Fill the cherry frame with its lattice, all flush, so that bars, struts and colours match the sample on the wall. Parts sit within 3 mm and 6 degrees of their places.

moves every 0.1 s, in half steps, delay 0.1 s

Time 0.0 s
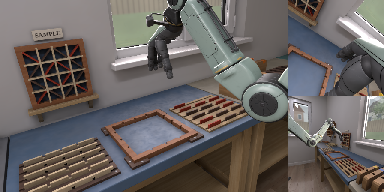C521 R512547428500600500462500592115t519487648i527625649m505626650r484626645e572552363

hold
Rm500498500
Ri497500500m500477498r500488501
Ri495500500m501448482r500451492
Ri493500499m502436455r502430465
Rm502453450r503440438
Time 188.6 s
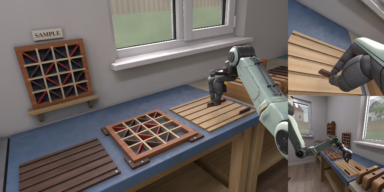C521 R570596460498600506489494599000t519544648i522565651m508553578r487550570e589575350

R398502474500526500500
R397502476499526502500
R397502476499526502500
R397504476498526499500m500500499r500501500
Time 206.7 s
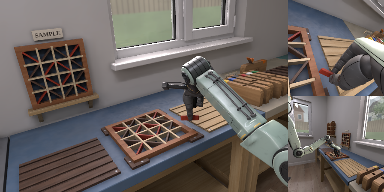C521 R538597432500600507528493596000t520546648i522567650m508554575r487551567e579578334

R460514457498514499500
R476512475
R489508489497502501500
R497504497
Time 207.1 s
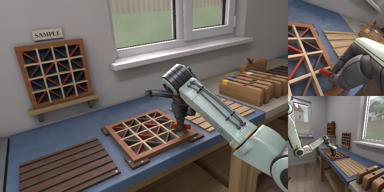C521 R528600422501600507538494592000t520546648i522567650m508554575r487551567e576578331

hold
hold
R498502499502500490500
R496506498503500482500
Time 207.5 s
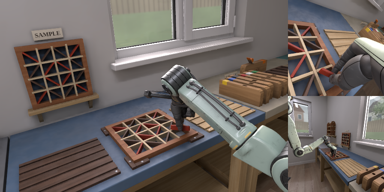C521 R528601421503600507538492592000t520546648i522567650m508554575r487551567e575578331

R494508500502500486500
R494508500499500491500
R495504502
R495502502
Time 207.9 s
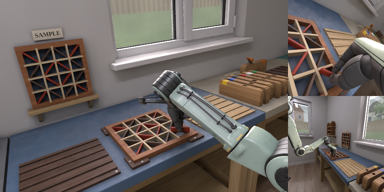C521 R528602421511599507538489592000t520546648i522567650m508554575r487551567e573578332

R497504501502500505500
R501506498502500510500
R505512498503500512500
R504518500503500512500
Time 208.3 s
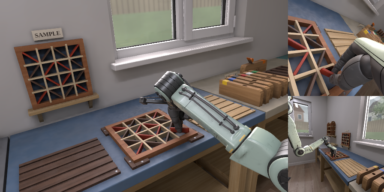C521 R527603421506599508538490592000t519547648i522567650m508554575r487551567e574578331

R503520499501500507500
R503518499
hold
R500502500
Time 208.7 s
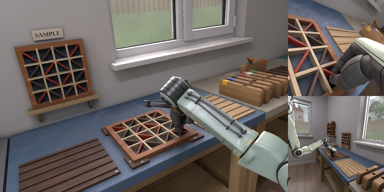C521 R528607421502600510539490592000t520547648i522567650m508554575r487551567e578579329

hold
hold
Rt501506498i501493498
Rt501500500i500499500
R499500502t500499500i500501500
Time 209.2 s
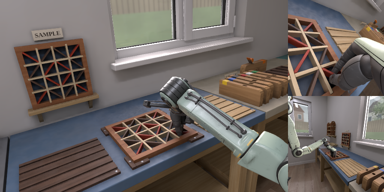C521 R528607421502600510539490592000t519546648i522567650m508554575r487551567e578579329

hold
Rt500499500i500501500
Ri500501500
Rt500495500i499505500m500500501r500500501
Rt500494500m500500502r500498506
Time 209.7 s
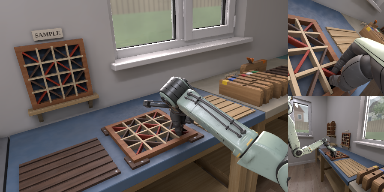C521 R528607422502600510539490592000t519544649i522569650m508554575r487551567e577579329

R500494500t500495500m500499509r500497508
R500486500t500499500i500500499m500499506r500497508
R500474500t500498500i500502500m500497506r500499506
R501466498500498500500t500495500i499505500m500498505r500500504
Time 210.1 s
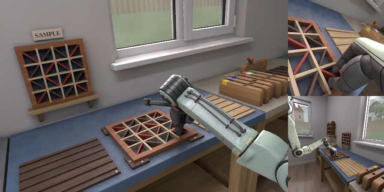C521 R528605422502600510539490592005t519539649i521573650m508552583r487548576e577579329

R499462497500486500500r500500503
R498458495498476499500r500500502
R499452491496470498500i500501500m499501502
R499446491496466498500
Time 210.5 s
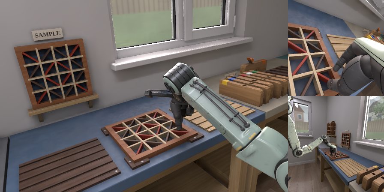C521 R528596421501600509527491596011t519534649i520578650m508551587r487548579e577579330

R500444489496466498500
R498444488496466498500m500501501
R498446488496466500500m500501501
R498448490496464500500
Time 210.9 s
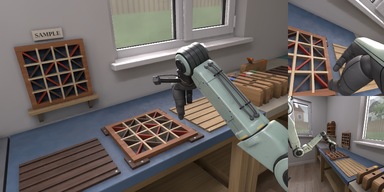C521 R527582418500600506497494600012t519534649i521578650m508552589r487548580e577578332

R499450491496464498500
R500450489494466498500
R498450488494466500500
R498454490496466500500
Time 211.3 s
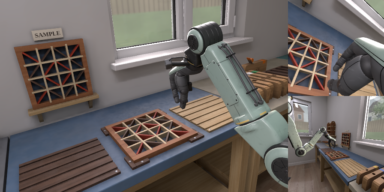C521 R527572415500600503473497596012t519534649i521578650m508552589r487548580e576577336

R498460490496468498500
R499466491496472498500
R500480494496482498500
R499490497497490501500
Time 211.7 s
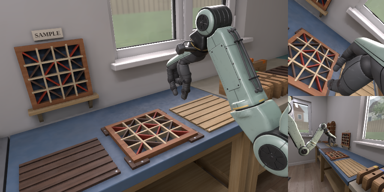C521 R527564413500600501452499588012t519534649i521578650m508552589r487548580e573575344

hold
hold
hold
hold
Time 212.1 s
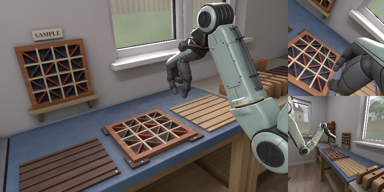C521 R527563413499600500449499586012t519534649i521578650m508552589r487548580e573574345

hold
hold
hold
hold
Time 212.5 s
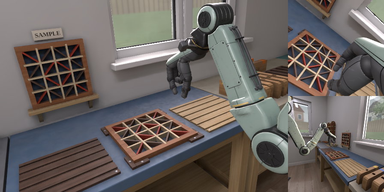C521 R527563413499600500449500586012t519534649i521578650m508552589r487548580e573574345

hold
hold
hold
hold
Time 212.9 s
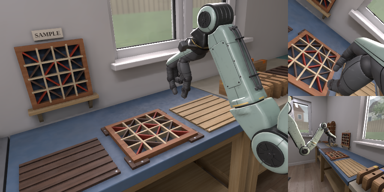C521 R527563413499600500449500586012t519534649i521578650m508552589r487548580e573574345

done
